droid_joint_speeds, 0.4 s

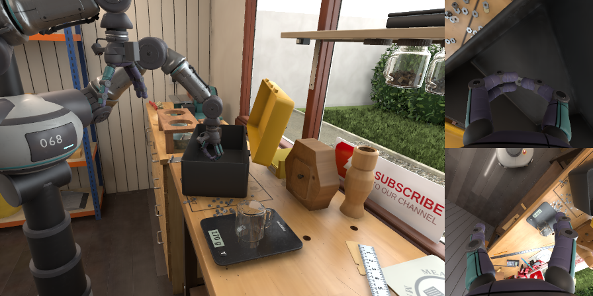R joints 143 -11 55 41 155 106 135, 324 23 357, 0 0 -100, 0 100 0, 83, tips 0 -50 96, 8 49 97, -8 49 97. L joints 139 19 -21 93 0 -43 -40, 334 349 107, 0 0 -100, -98 21 0, 3, tips 0 8 85, 8 -6 85, -8 -7 85. Torso joints 390. Camera 722 -346 462, -42 83 -37, 89 46 3

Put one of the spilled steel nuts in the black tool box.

[0.00, -0.01, 0.00, -0.01, 0.00, 0.00, 0.00, 0.00, 0.000, 0.000, 0.000, 0.000, 0.000, 0.000, 0.000, 0.000, 0.000, -0.06, 0.03, 0.02, -0.01, 0.00, 0.06, -0.01, 0.99, 0.000, 0.000, -0.003, 0.000, 0.000, 0.000, 0.000, 0.001, -0.003, 0.000]
